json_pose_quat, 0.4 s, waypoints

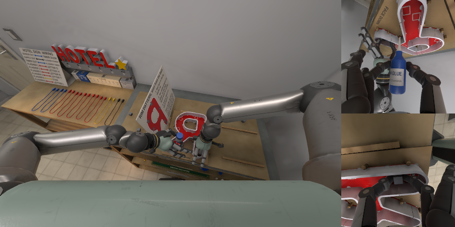R 352 -169 48, -1 1 -100, -97 25 1, 19, tips 0 -19 145, 23 101 131, 0 18 147, -23 99 132. L 354 -43 171, 30 -71 -64, 92 39 1, 27, tips 0 24 144, 23 -78 145, 0 -21 146, -23 -78 145. Base. Head 0 55. Camera 127 0 729, 57 0 -82, 0 -100 0
{"right": {"position": [0.352, -0.169, 0.048], "rotation": [0.002, -0.613, 0.790, 0.008], "gripper": 0.019, "thumb": [0.000, -0.019, 0.145], "index": [0.023, 0.101, 0.131], "middle": [0.000, 0.018, 0.147], "ring": [-0.023, 0.099, 0.132]}, "left": {"position": [0.354, -0.043, 0.171], "rotation": [0.357, 0.502, 0.752, -0.234], "gripper": 0.027, "thumb": [0.000, 0.024, 0.144], "index": [0.023, -0.078, 0.145], "middle": [0.000, -0.021, 0.146], "ring": [-0.023, -0.078, 0.145]}, "base": [0.000, 0.000, 0.000], "head": [0.001, 0.961]}

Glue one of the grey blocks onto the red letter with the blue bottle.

{"right": {"position": [0.352, -0.168, 0.051], "gripper": 0.037, "thumb": [0.000, -0.030, 0.145], "index": [0.023, 0.102, 0.130], "middle": [0.000, 0.028, 0.147], "ring": [-0.023, 0.102, 0.131]}, "left": {"gripper": 0.012, "thumb": [0.000, 0.016, 0.142], "index": [0.023, -0.078, 0.144], "middle": [0.000, -0.007, 0.142]}}
